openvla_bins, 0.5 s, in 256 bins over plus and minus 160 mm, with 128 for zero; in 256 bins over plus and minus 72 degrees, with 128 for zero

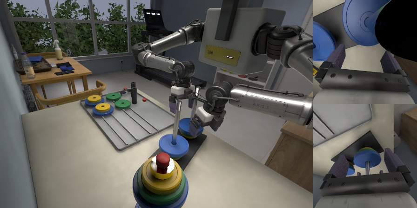R 121 18 727, 3 95 32, 89 -17 43, 94. L 185 99 621, -13 78 61, 91 -16 39, 94. Base. Camera 479, 6 -88 -48

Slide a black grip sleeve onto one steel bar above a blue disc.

62 78 159 117 101 102 165 143 108 86 131 113 121 255 128 128 128
